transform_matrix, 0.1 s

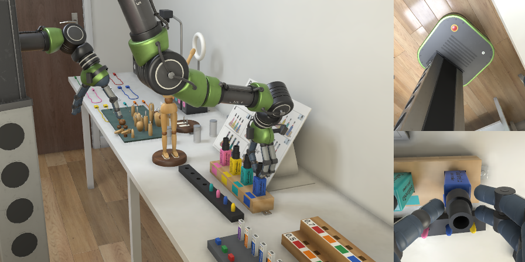R 528 -273 118, -3 -7 -100, -21 -98 7, 29, tips 0 -24 145, 12 23 146, -12 23 147. L 236 160 243, 0 0 -100, 57 -82 0, 126, tips 0 75 145, 12 -74 147, -12 -74 147. Base. Camera -415 -1144 697, 59 73 -34, 78 -63 1
right matrix: 0.978 -0.207 -0.026 0.528 -0.208 -0.976 -0.070 -0.273 -0.011 0.073 -0.997 0.118; gripper: 0.029; thumb: 0.000 -0.024 0.145; index: 0.012 0.023 0.146; middle: -0.012 0.023 0.147
left matrix: 0.820 0.572 -0.003 0.236 0.572 -0.820 0.003 0.160 -0.001 -0.004 -1.000 0.243; gripper: 0.126; thumb: 0.000 0.075 0.145; index: 0.012 -0.074 0.147; middle: -0.012 -0.074 0.147
base: 0.000 0.000 0.000

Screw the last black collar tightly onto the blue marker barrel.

right matrix: 0.910 0.415 0.015 0.528 0.415 -0.908 -0.060 -0.273 -0.011 0.061 -0.998 0.119; gripper: 0.030; thumb: 0.000 -0.023 0.145
